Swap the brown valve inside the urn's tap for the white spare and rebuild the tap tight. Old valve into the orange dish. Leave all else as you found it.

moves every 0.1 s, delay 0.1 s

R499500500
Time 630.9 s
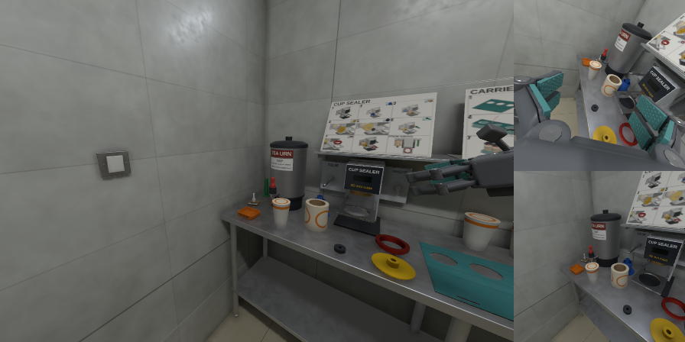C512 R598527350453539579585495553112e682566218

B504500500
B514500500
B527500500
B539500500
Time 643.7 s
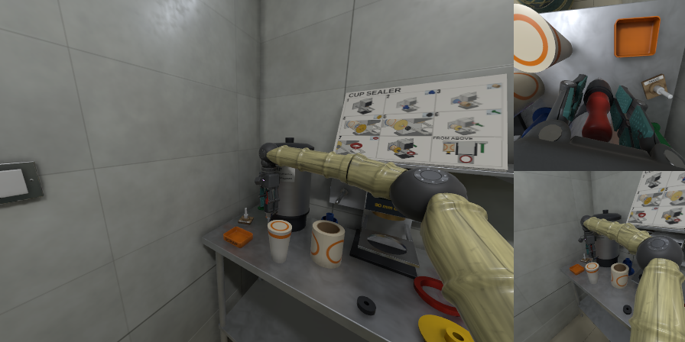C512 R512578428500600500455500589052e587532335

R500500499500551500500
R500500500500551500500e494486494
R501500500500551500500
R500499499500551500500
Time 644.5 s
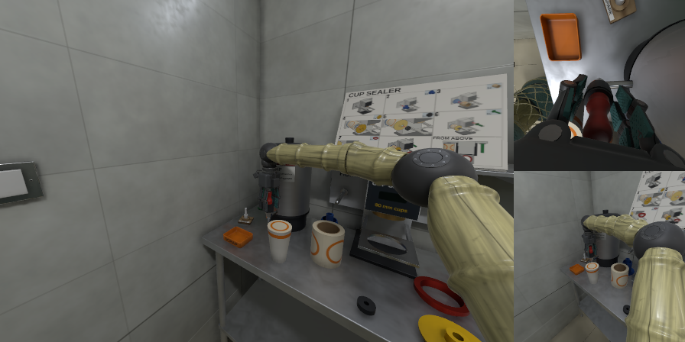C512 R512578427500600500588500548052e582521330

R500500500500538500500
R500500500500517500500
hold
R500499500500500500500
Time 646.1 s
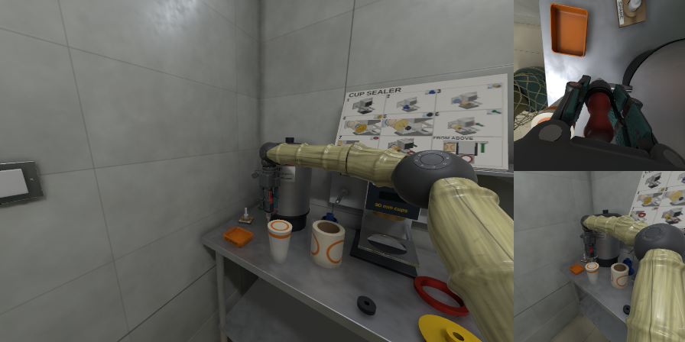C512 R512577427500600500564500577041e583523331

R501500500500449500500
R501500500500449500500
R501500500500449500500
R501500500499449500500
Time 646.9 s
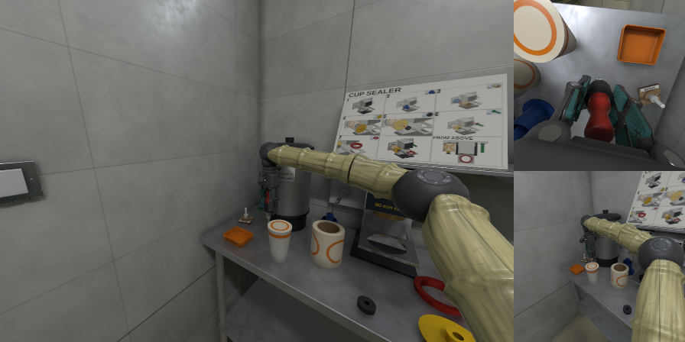C512 R512577427500600500427500568041e588533335

R500500501500449500500
R500500501500449500500
R500500501500449500500
R500500501500449500500
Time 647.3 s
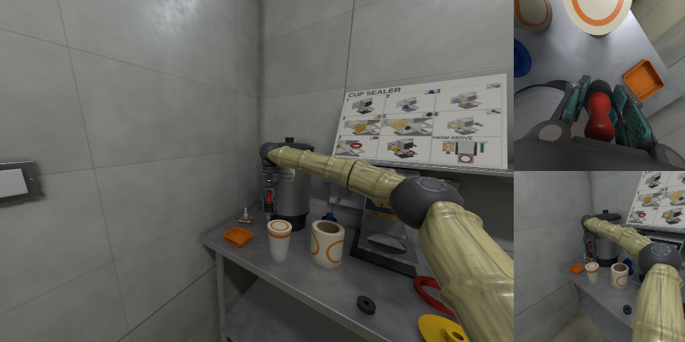C512 R512577427500600500400500498041e589538337

R500500501500449500500
R500500501500462500500
R500500501500483500500
hold
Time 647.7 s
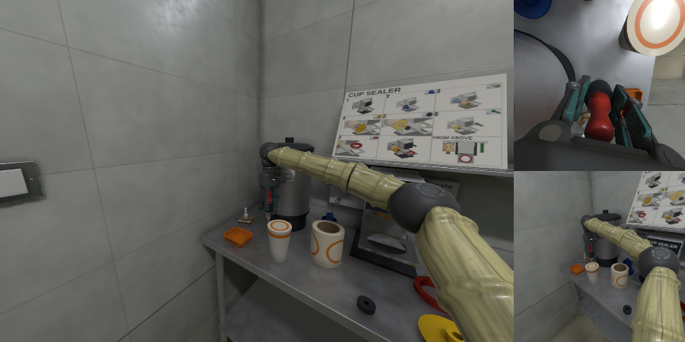C512 R512577427500600500420500440041e589541338

R500500501500500500500
R500500500
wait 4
R500500500500500500511
hold
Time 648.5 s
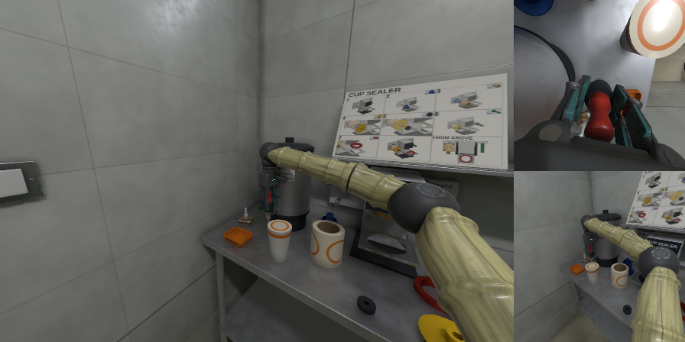C512 R512577427500600500420500439041e590541338

hold
hold
R499500500500510500500
R499500500500530500500
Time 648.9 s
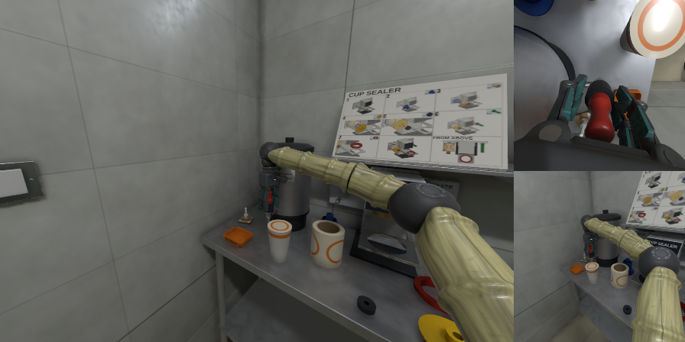C512 R512577427500600500419500441052e590541338

R499500500500545500500
R499499500500550500500
R500499500500551500500
R500499500500551500500
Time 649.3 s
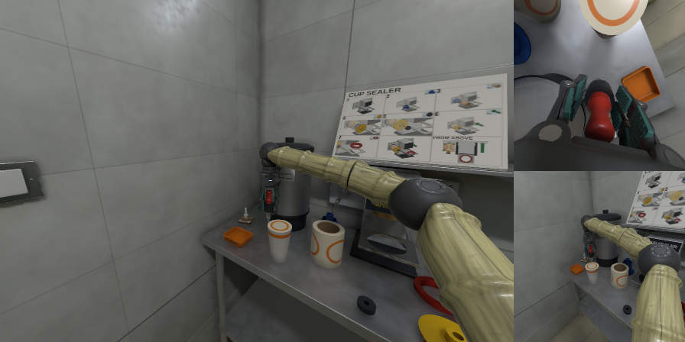C512 R512577427500600500400500502052e589539337

R500500500500550499500
R499500500500551499500
R499500500501551500500
R500500499501551500500
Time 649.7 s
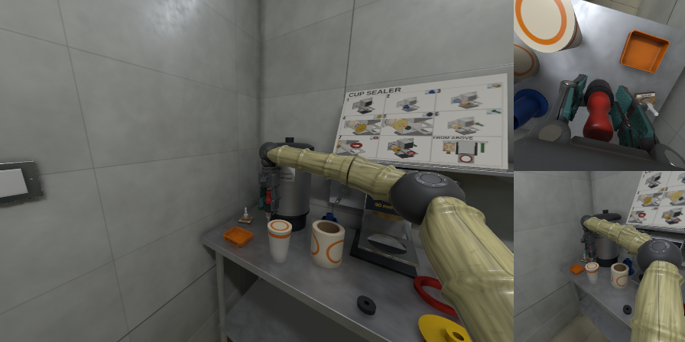C512 R512577427500600500429500570052e588534336

R501499500500551500500
R499499500500551500500
R500500500500551500500
R500499499500551500500
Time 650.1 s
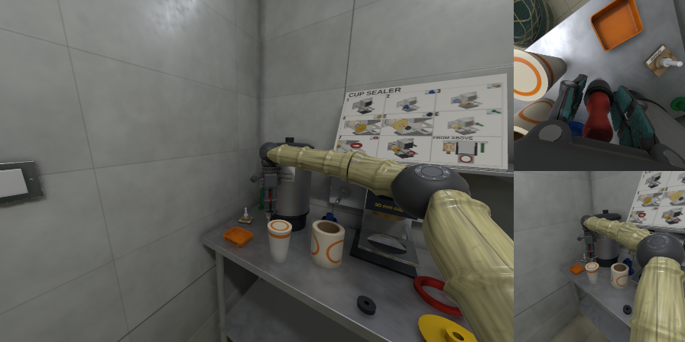C512 R512577427500600500497500600052e586530334

R500499500500551500500
R500500500500551500500
R500500500501551500500e493484493
R500499499501551500500
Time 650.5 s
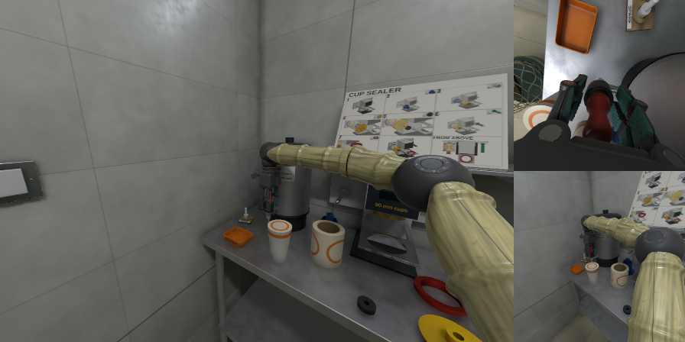C512 R512577427500600500567500574052e584525332

R499499499500551499500
R500500500500551500500
R500500501500541500500
R500499500500521500500
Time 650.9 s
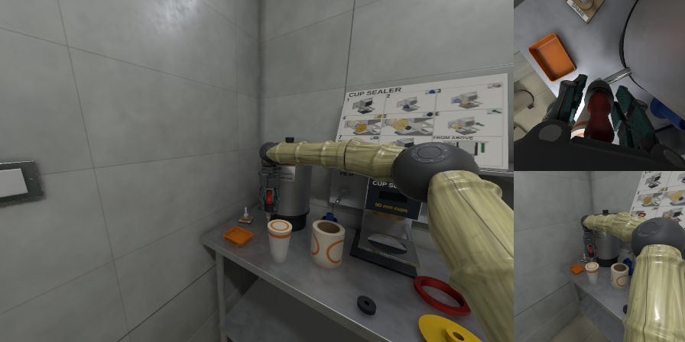C512 R512577427500600500600500508052e581519329

R500500500500506500500
hold
R500499499
R499499499500500500482
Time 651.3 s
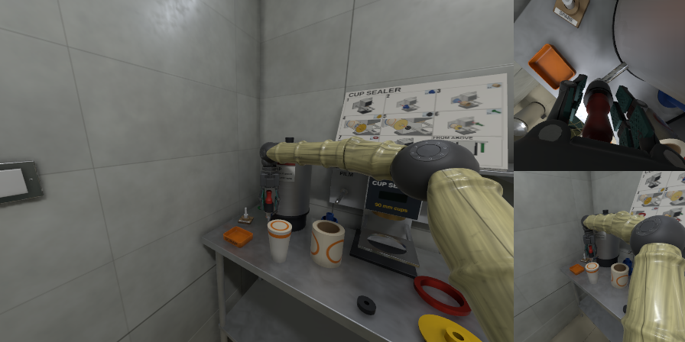C512 R512577428500600500600500497052e580518328

hold
hold
hold
R500500500500490500500
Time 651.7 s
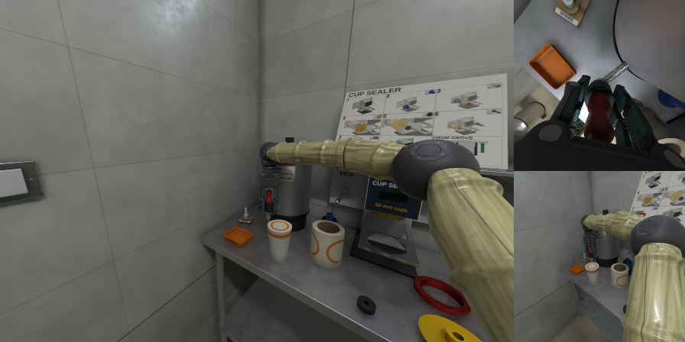C512 R512577427500600500600500497042e580518328

R500500500500470500500
R500500500500455500500
R500500500500449500500
R500500500500449500500
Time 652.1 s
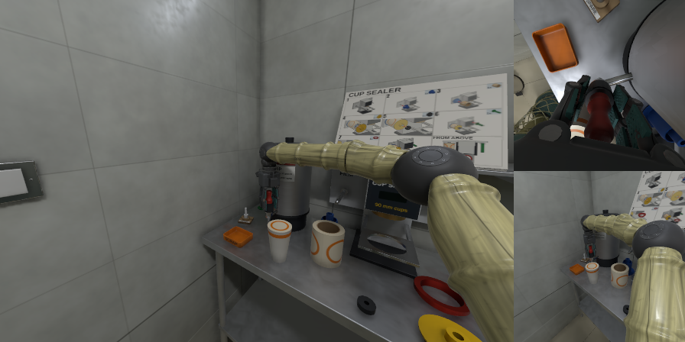C512 R512577427500600500590500544042e582521330

R500500500500449500500e506510505
R500500500500449500500
R500500500500449500500
R500500500500449500500
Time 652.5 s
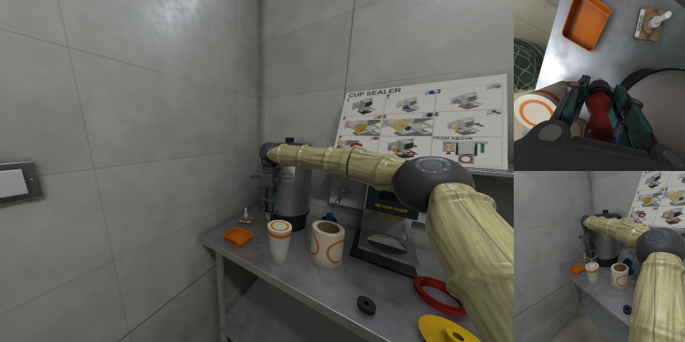C512 R512577427500600500535500594042e585526332

R500500500500449500500
R500500500499449500500
R500500500499449500500
R500500500499449500500
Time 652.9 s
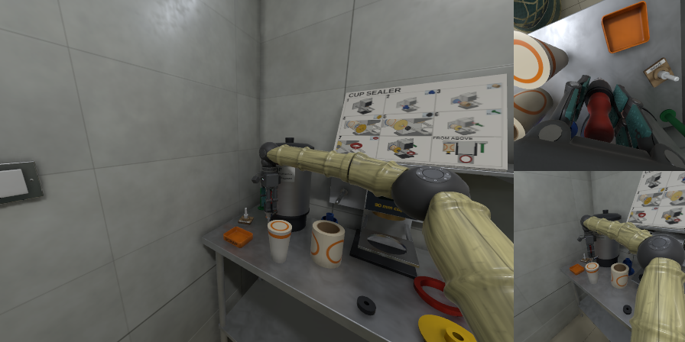C512 R512577427500600500460500592042e587531334

R500500500499449500500
R500500501499449500500
R500500501499449500500
R500500501500449500500
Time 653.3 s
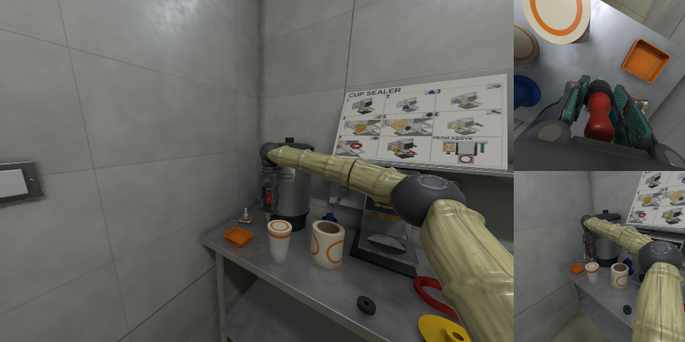C512 R512577427500600500408500539042e589536336

R500500501500449500500
R500500501500449500500
R500500501500449500500
R500500501500459500500
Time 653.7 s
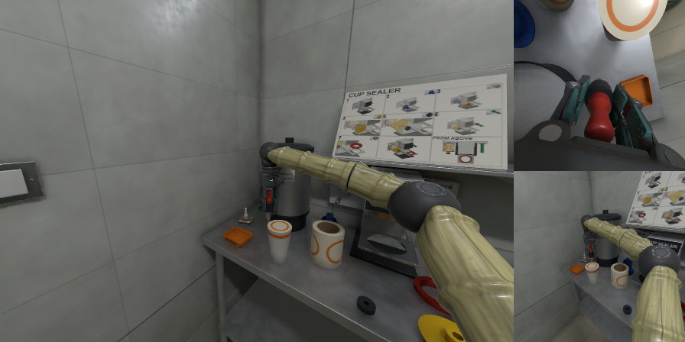C512 R512577427500600500407500464042e589541338

R500500500500478500500
hold
hold
R499500500500500500510
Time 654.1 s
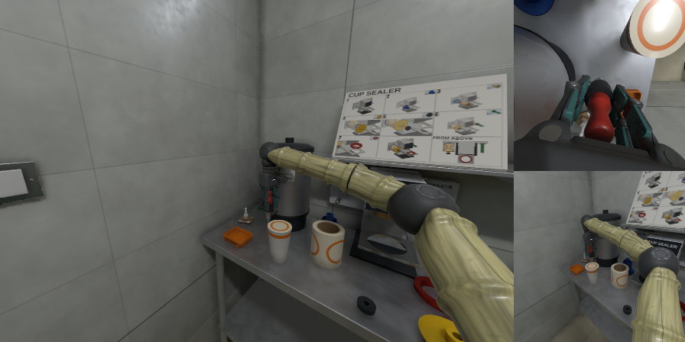C512 R512577427500600500421500439042e590542339

hold
hold
hold
R500499500500503500500
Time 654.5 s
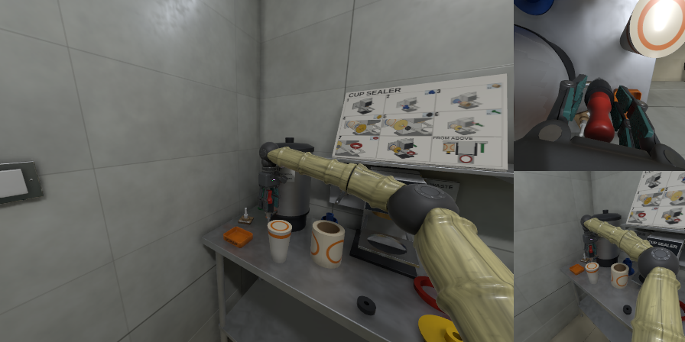C512 R512577427500600500421500439052e590542339

R500500500500519500500
R500500500500539500500
R500500500500549500500
R500499500500551500500
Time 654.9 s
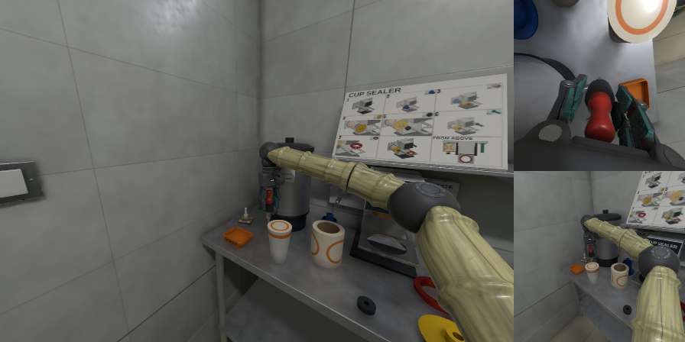C512 R512577427500600500404500474052e589541338

R500499500500551500500
R499499499500551500500
R500500499500551500500
R500500500500551500500
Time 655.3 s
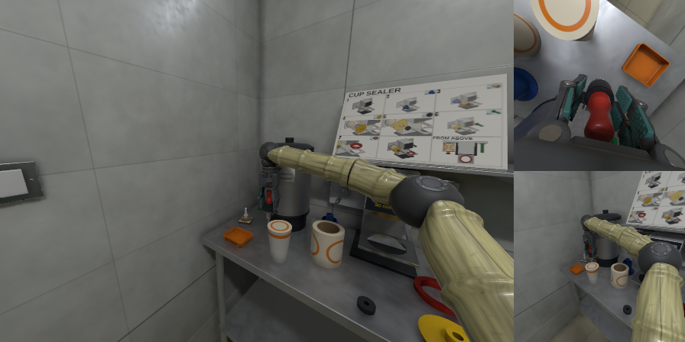C512 R512577427500600500412500548052e589537337

R500499500500551500500e495485494
R499499500500551500500
R499499500500551499500
R500500500500551499500
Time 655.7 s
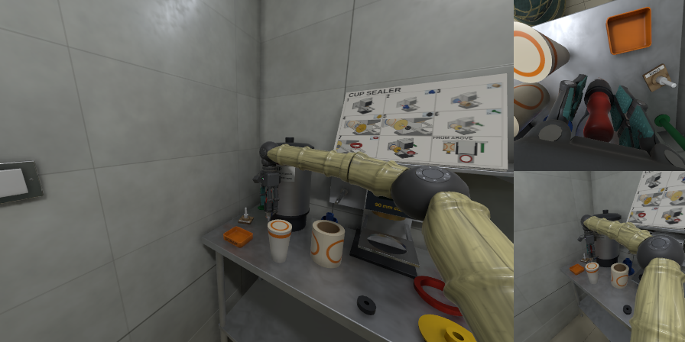C512 R512576428500600500470500595052e587531334

R500500500500551500500
R500499499501551500500
R500500500501551500500
R500500500500551500500
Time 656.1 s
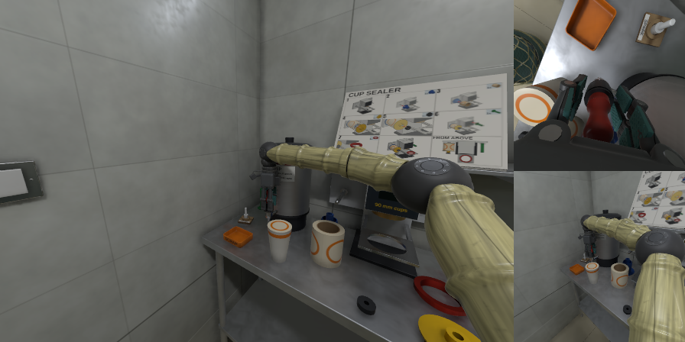C512 R512577427500600500544500590052e585526332

R500500500500551500500
R500499499500551500500
R499499499500550500500
R500500500500548500500
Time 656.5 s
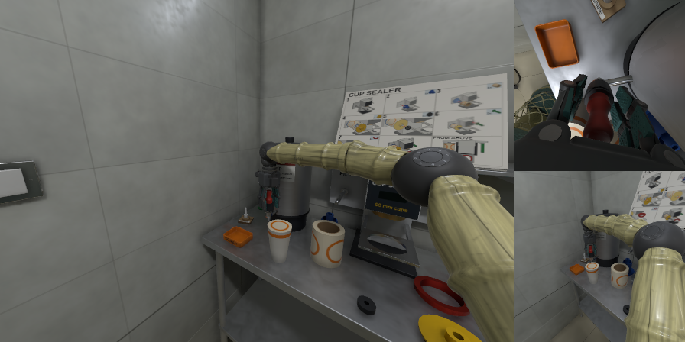C512 R512577427500600500594500535052e582521330

R500500500500532499500
R500499500501512499500
R500499500501502500500
hold
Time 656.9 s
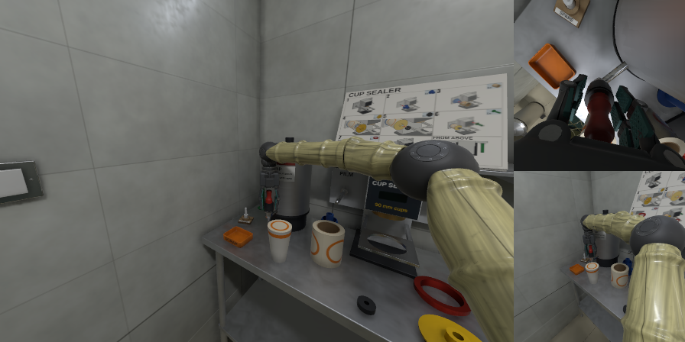C512 R512577427500600500600500497052e580518328

R500500500500500500481
hold
hold
hold
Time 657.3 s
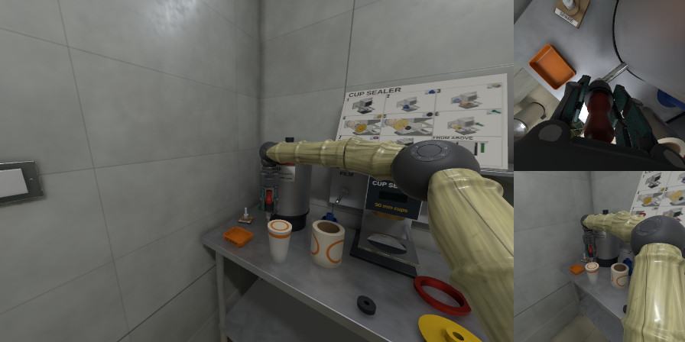C512 R512577427500600500600500497041e580518328

R500500499500497500500
R500500499499480500500
R500500499499461500500
R500500499500451500500
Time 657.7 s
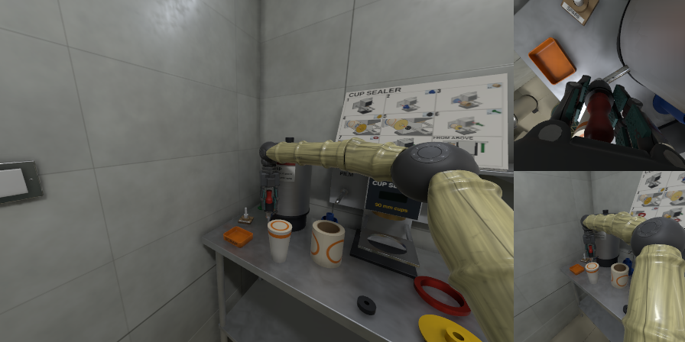C512 R512577427500600500599500517041e580519329

R500500499500449500500e507511505
R500500500499448500500
R500500500499448500500
R500500500499449500500
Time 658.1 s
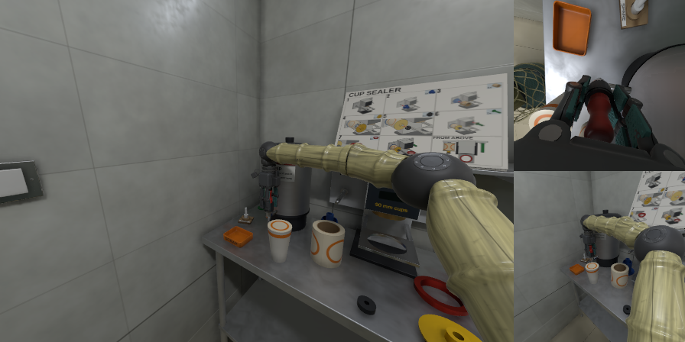C512 R512576427500600500560499580041e583524331

R501500500500449500500
R501500500499449501500
R501499500499449500500
R501499500499449500500
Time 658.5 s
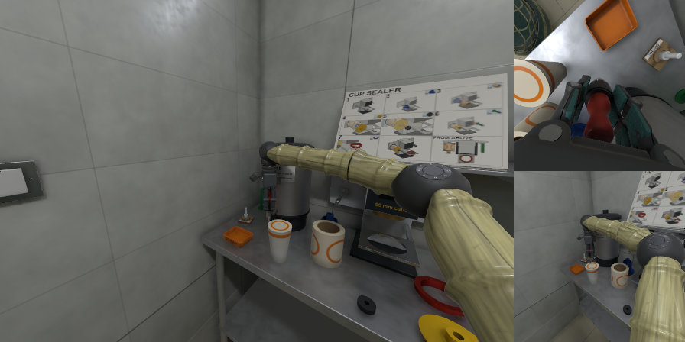C512 R512576427500600501488499599041e586529334

R501500500499449500500
R501499500499449500500
R500499501499449500500
R500499501499448500500
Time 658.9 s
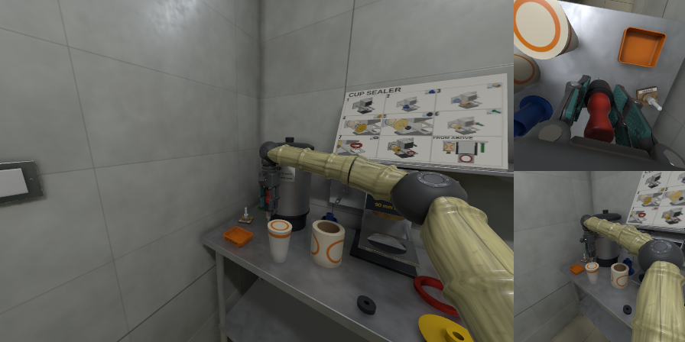C512 R512576427500600500423500564041e588534335

R500499501500448500500
R500499501500449500500
R500499501500449500500
R500499501500449500500
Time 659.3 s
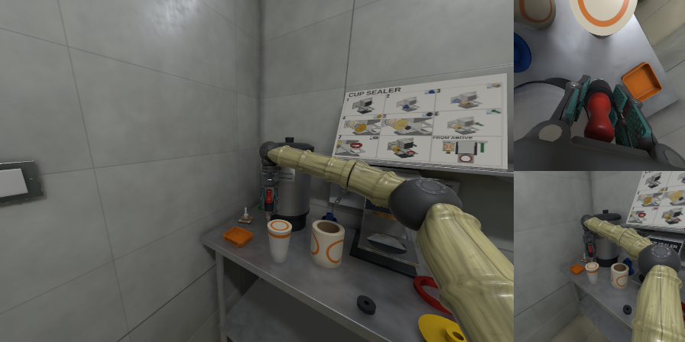C512 R512576427500600500400500492041e589539337

R500499501500451500500
R500500501500468500500
hold
hold
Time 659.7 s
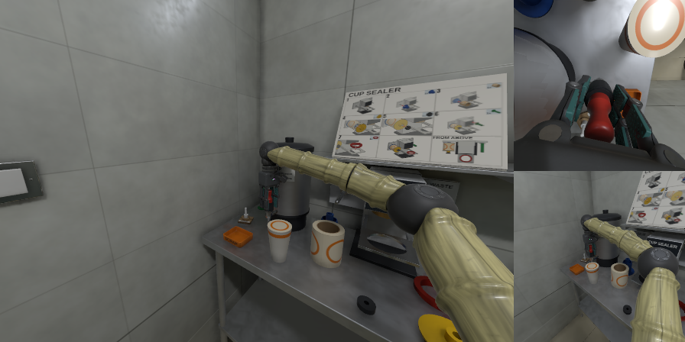C512 R512576427500600500420500439041e589542339

hold
R500500500500500500500
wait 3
R500500500500500500511
hold
hold
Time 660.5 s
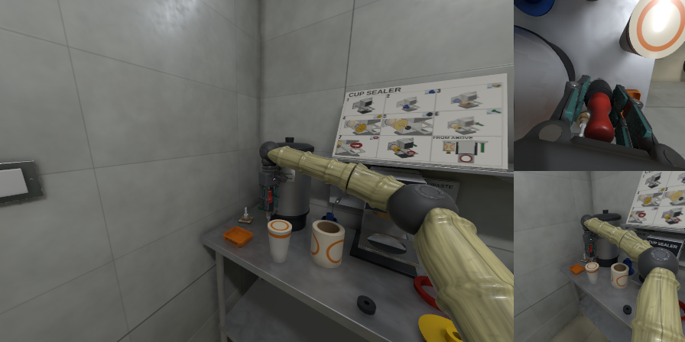C512 R512576427500600500421500439049e589542339

hold
R499500500500507500500
R499500500501526500500
R499499501501543500500
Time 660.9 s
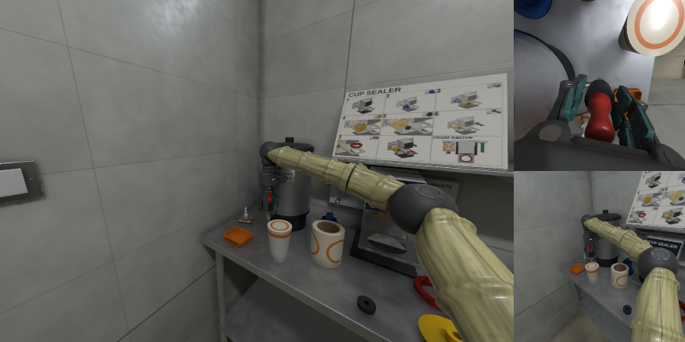C512 R512576427500600500415500447052e589542339

R500499500500550500500
R500500500500550500500
R500500500500551500500
R499499499500551500500
